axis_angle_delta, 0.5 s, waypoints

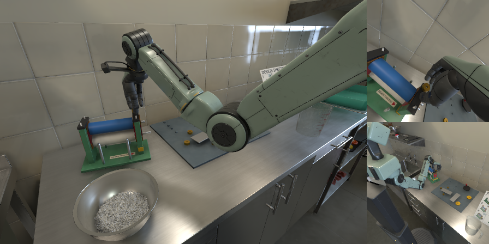R 759 -16 193, 0 0 -100, 89 -45 0, 39, tips 19 27 149, 27 85 150, 5 85 150, -16 85 146. Base. Camera 209 378 448, 55 -71 -45, -79 -61 -2

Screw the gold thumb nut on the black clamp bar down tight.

position: 0.1 0.0 -0.1; rotation: 0.21 0.00 0.98 1.3; gripper: 2.8; thumb: 0.0 0.8 0.0; index: 0.0 -0.7 0.0; middle: 0.0 -0.7 0.0; ring: 0.0 -0.7 0.0
base: 0.0 0.0 0.0
